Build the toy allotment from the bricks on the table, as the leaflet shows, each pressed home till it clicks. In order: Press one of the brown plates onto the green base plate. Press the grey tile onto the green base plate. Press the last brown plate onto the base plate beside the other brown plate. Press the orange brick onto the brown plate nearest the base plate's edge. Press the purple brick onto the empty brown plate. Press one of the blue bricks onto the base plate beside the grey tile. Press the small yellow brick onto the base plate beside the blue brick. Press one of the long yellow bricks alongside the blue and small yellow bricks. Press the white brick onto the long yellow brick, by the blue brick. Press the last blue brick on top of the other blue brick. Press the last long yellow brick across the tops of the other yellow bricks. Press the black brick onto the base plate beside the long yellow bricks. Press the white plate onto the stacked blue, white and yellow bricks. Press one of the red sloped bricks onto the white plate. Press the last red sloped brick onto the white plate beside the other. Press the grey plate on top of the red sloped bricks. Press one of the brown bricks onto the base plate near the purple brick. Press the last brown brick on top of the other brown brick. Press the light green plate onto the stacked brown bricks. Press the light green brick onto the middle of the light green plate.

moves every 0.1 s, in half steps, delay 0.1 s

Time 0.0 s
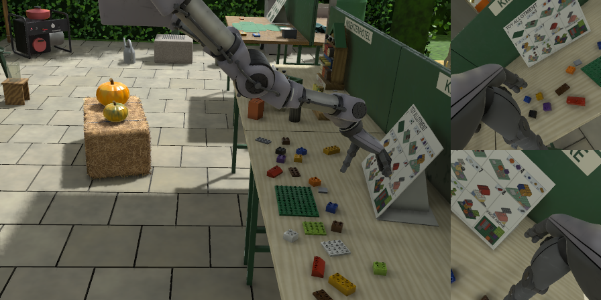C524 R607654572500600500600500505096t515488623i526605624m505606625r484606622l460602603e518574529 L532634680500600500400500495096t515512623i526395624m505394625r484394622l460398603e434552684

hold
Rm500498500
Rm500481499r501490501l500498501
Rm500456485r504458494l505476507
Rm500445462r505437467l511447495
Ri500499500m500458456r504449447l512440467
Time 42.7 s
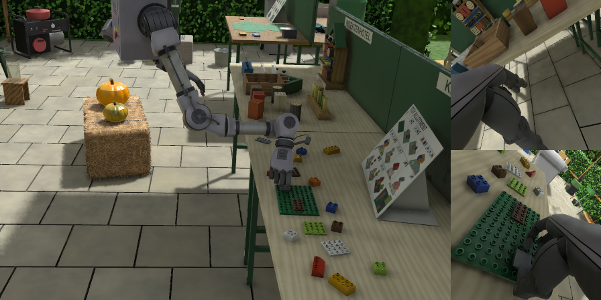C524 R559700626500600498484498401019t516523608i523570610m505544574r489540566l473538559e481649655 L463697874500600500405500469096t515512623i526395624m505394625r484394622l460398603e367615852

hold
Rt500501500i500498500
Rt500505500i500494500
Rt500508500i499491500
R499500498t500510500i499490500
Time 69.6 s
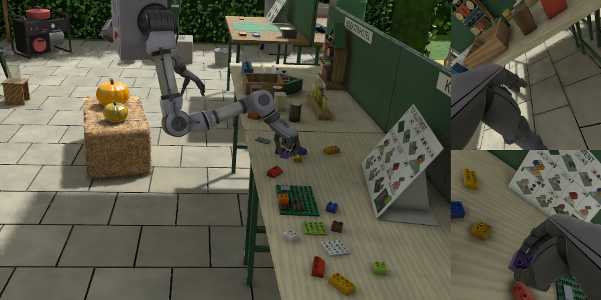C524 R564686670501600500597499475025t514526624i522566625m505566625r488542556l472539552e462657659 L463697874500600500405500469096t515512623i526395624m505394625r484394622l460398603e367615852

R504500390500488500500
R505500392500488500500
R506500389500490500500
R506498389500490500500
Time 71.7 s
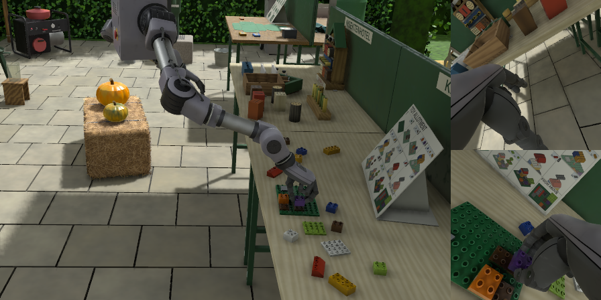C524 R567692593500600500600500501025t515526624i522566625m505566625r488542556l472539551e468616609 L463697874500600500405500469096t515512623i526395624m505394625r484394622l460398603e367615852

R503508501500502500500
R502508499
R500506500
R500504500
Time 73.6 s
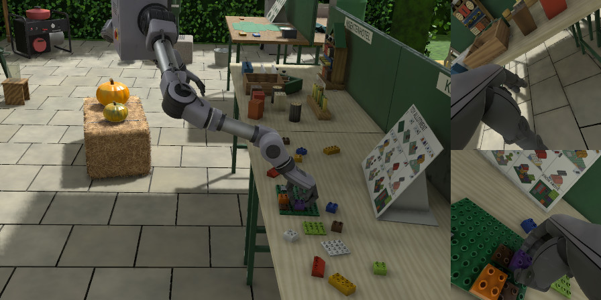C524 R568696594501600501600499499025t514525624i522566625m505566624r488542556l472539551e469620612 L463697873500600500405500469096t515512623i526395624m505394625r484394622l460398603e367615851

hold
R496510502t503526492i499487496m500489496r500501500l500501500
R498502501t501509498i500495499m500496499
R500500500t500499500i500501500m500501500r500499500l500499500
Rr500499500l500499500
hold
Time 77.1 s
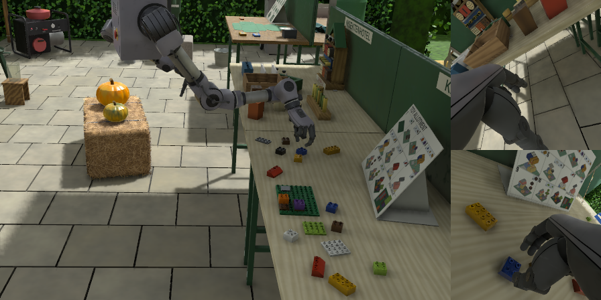C524 R586690707500600500566500424039t515520624i523573625m505574625r489540566l473538559e489646707 L463697874500600500405500469096t515512623i526395624m505394625r484394622l460398603e367615852

R500508500
hold
hold
hold
R499506498
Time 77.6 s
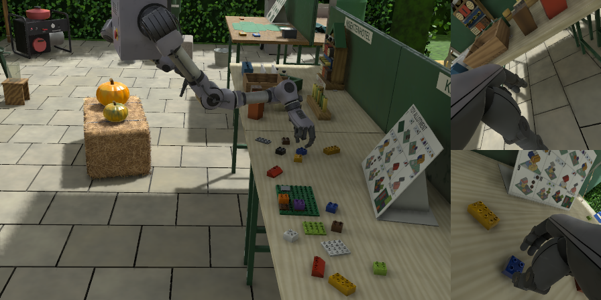C524 R586691707500600500565500424039t515520624i523573625m505574625r489540566l473538559e490645708 L463697874500600500405500469096t515512623i526395624m505394625r484394622l460398603e367615852

R497514499
R497524499
R499526498
R499526498
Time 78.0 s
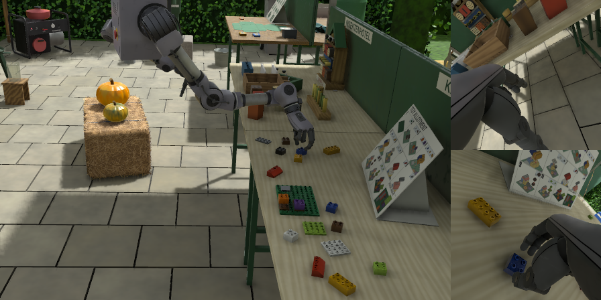C524 R586694707500600500565500424039t515520624i523573625m505574625r489540566l473538559e490645707 L463697874500600500405500469096t515512623i526395624m505394625r484394622l460398603e367615852

R500522500t500501501i500498500m500498500
R500516500t500504501i500495500m500495500
R500508500
R500504500t500505500i500495500m500495500
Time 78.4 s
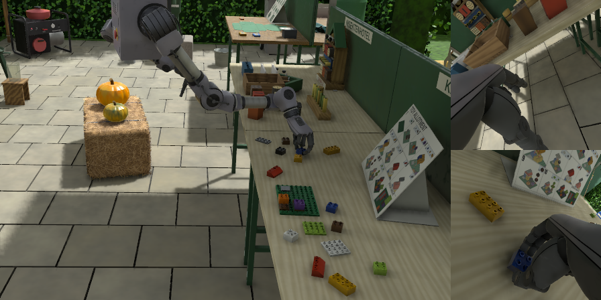C524 R586698707500600500565500424036t515521625i523571625m505572625r489540566l473538559e490646707 L463697874500600500405500469096t515512623i526395624m505394625r484394622l460398603e367615852

Rt500506500i500495500m500495500
Rt500501500i500499500m500495500
Rt500508498i500497499m500497499
Rt502521493i499490497m500492496r500501498l500500498
Rt503534487i499484495m500486493r500500497
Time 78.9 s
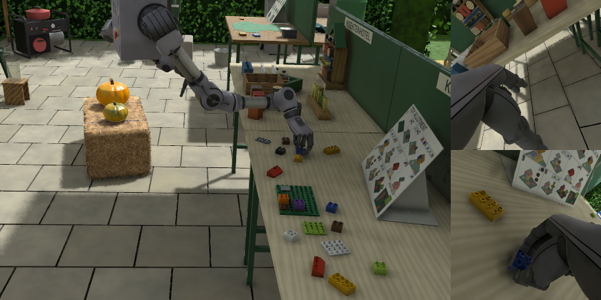C524 R586698707500600500565500424028t515524625i522567625m505567626r489540566l473538559e490646707 L463697874500600500405500469096t515512623i526395624m505394625r484394622l460398603e367615852

Rt504535486i499482494m500484493r500500497l500500497
Rm500483493r500500497
R502498499i498481494r500500497l500500498
R500488500r500500497l500500498
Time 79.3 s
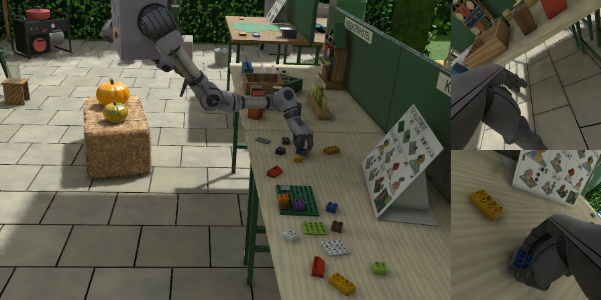C524 R586699707500600500565500424025t515527624i522567625m505567625r489540562l473538556e490646707 L463697874500600500405500469096t515512623i526395624m505394625r484394622l460398603e367615852

R498474496r500501497l500500498
R497460482500504500500
R494452464500508500500r500501498l500501498
R489462435500516500500
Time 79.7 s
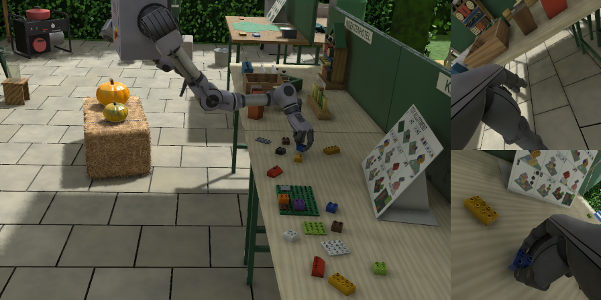C524 R585692705500600500564500423025t515527624i522567625m505567625r488541558l473538554e489646707 L463697874500600500405500469096t515512623i526395624m505394625r484394622l460398603e367615852

R481482413500522500500r500501498l500501498
R478496399500526500500
R478498394500526500500
R478498394500526500500r500501499l500501499
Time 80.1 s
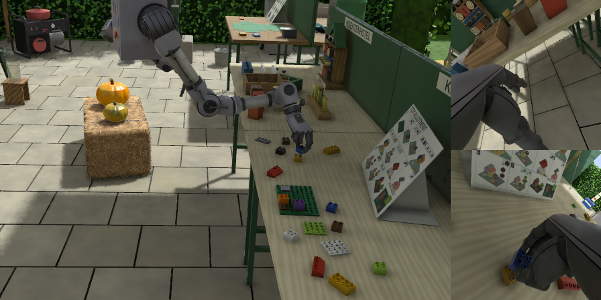C524 R581689687501600500551500414025t515527624i522567625m505567625r488542556l473539552e488649697 L463697874500600500405500469096t515512623i526395624m505394625r484394622l460398603e367615852

R477500391498526501500
R477500391499528503500
R477500393501528502500
R479498392500526500500
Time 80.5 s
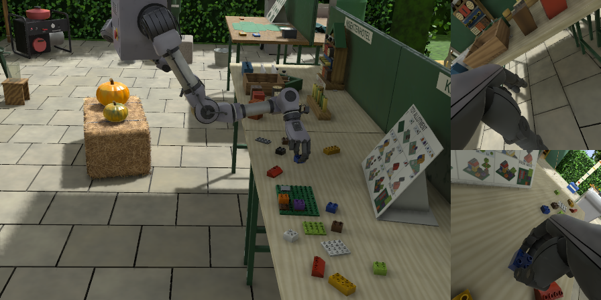C524 R576689664500600500534500406025t515527624i522567625m505567625r488543556l472540551e487651683 L463697874500600500405500469096t515512623i526395624m505394625r484394622l460398603e367615852

R478500394498526501500
R478500394498526501500
R478500394500526500500
R479502403500524500500
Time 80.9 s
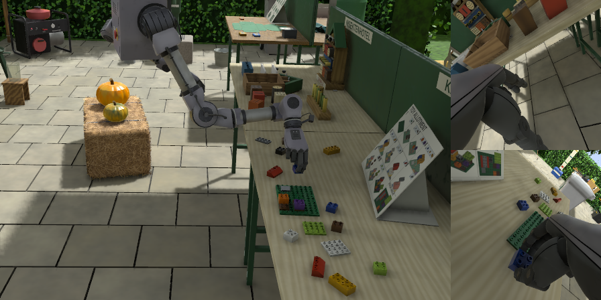C524 R572689642500600500515500401025t515527624i522567625m505567625r488543556l472540551e486650667 L463697874500600500405500469096t515512623i526395624m505394625r484394622l460398603e367615852

R483506416500522500500
R487516443500514500500
R490522461500510500500
R495520483
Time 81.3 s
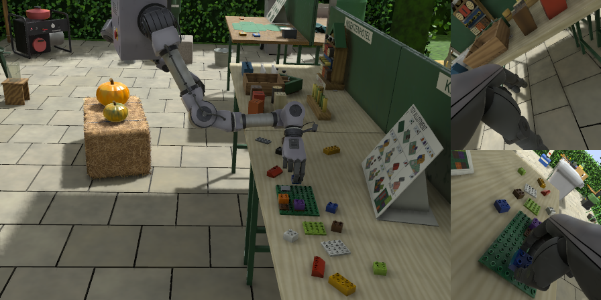C524 R569690628500600501503501400025t515527624i522567625m505567625r488543556l472540551e486647655 L463697874500600500405500469096t515512623i526395624m505394625r484394622l460398603e367615852

R500516494
hold
hold
hold
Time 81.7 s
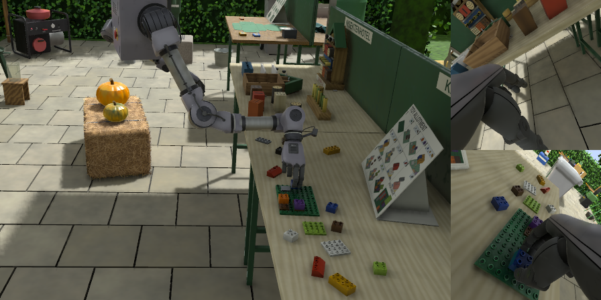C524 R568694625500600500501500400025t515527624i522567625m505567625r488543556l472540551e486647654 L463697874500600500405500469096t515512623i526395624m505394625r484394622l460398603e367615852

R499502503499500498500
R499506503
R499510503497502499500
R501510502497502499500
R501506502
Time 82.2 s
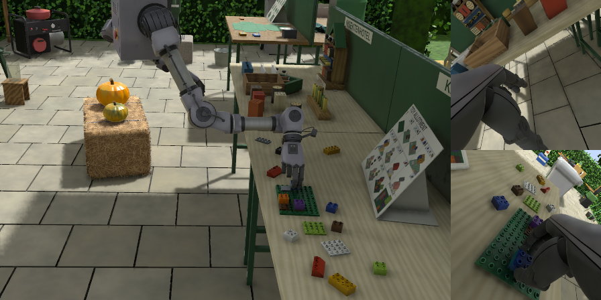C524 R568695625501600500500500400025t515527624i522567625m505567625r488543556l472540551e485647655 L463697874500600500405500469096t515512623i526395624m505394625r484394622l460398603e367615852

R498504501
R497504499
R497506499
hold
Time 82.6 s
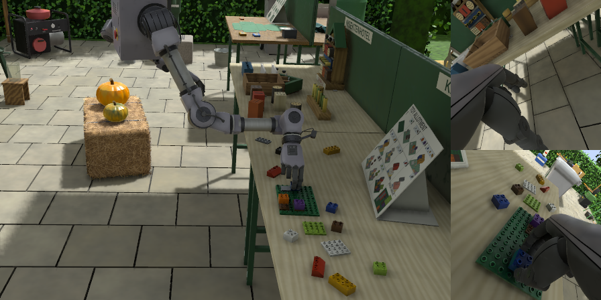C524 R568696626502600499500499400025t515527624i522567625m505567625r488543556l472540551e485648655 L463697874500600500405500469096t515512623i526395624m505394625r484394622l460398603e367615852

hold
hold
R500502500t505533487
R498504501
hold
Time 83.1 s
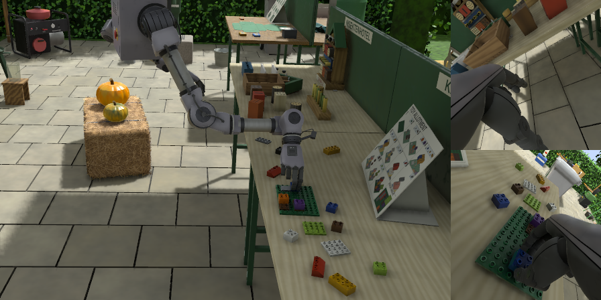C524 R568696626502600499500499400025t515526624i522567625m505567625r488543556l472540551e485648655 L463697874500600500405500469096t515512623i526395624m505394625r484394622l460398603e367615852

hold
R498506501
R498508501
R496510502
R494514502
R494518502
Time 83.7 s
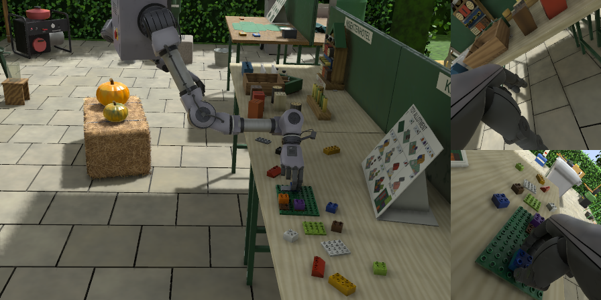C524 R568696625502600499500499400025t515526624i522567625m505567625r488543556l472540551e485648656 L463697874500600500405500469096t515512623i526395624m505394625r484394622l460398603e367615852

R493522505
R493520505
hold
hold
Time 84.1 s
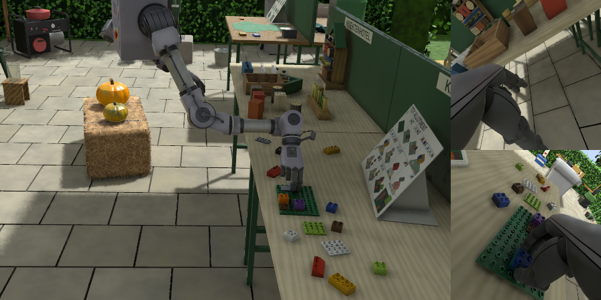C524 R568697626502600498500498400025t515526624i522567625m505566625r488543556l472540551e484648656 L464697873500600500405500469096t515512623i526395624m505394625r484394622l460398603e367615851

R496510502t502526491i499486496m500488495
R498504501t501509498i500495499m500496499
R500502500t500499500i500501500m500500501
R500500500m500501500
Ri500501500
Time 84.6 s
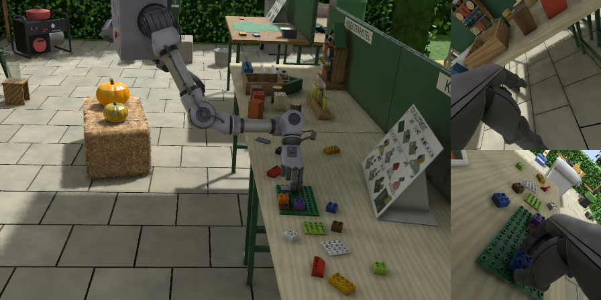C524 R568697625502600499500499400029t515524624i522568625m505568625r488543556l472540551e485648656 L463697874500600500405500469096t515512623i526395624m505394625r484394622l460398603e367615852

Rt500500499i500501500m500501499
Rt500498500i500503500m500503500
R500498500t500495500i500505500m500505500r500499503l500499502
R500488500t500496500i500503500r500499505l500499504
R501474502500498500500t500498500r500499505l500499504
R502458510500494500500i500501500r500499505l500499505
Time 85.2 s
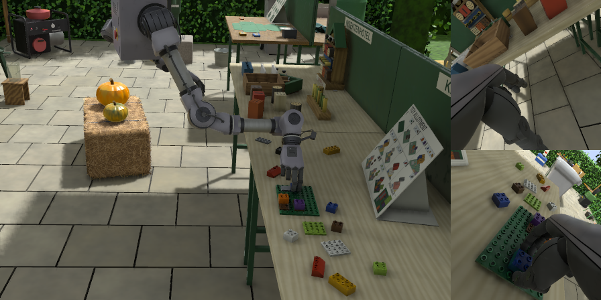C524 R568696626502600499500499400038t515520624i523573626m505573625r488542558l473539553e485648655 L463697874500600500405500469096t515512623i526395624m505394625r484394622l460398603e367615852

R504452520500486500500r500499505l500499504
R506464536500476500500r500499504l500499503
R509484548500470500500r500499503
R511496558501464502500l500500501
